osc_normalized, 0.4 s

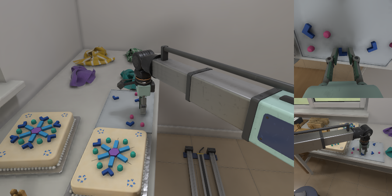R 824 21 26, 0 0 -100, 92 -38 0, 30. Base. Camera 208 379 538, 72 -44 -54, -51 -86 3

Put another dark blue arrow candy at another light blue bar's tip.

[0.001, -0.001, -0.014, 0.000, 0.000, 0.000, 0.52, 0.000, 0.000, 0.000]
